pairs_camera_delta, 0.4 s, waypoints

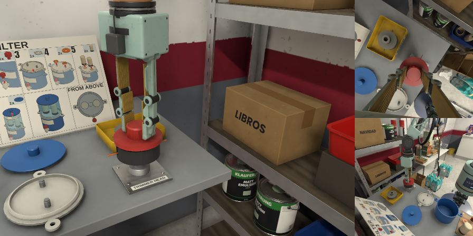R -90 13 657, -2 91 42, 81 26 -53, 51. Camera 423, 1 -91 -42

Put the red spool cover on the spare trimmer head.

position x=-1 y=+6 z=+4 grip=-11
